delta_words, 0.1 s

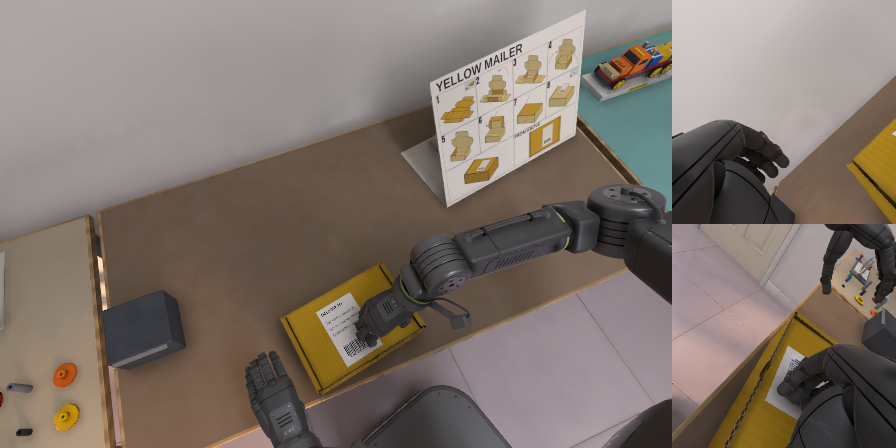R 75 701 143, 11 99 -3, -90 9 -42, 51, tips 13 8 104, 18 71 105, 3 72 105, -10 71 102, -23 73 92. L -111 654 63, -31 82 48, 35 57 -74, 60, tips 13 -3 104, 18 -75 105, 3 -75 106, -11 -76 102, -23 -78 91. Base. Camera 793, -2 89 46, 100 3 0

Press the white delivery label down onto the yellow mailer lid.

R left 3 down 2 away 8 tipright 1 close 1t500500500m500496501r500500500l500500501 L right 0 open 1t500500500i500500500m500500500r500500501l500500500 B500500500
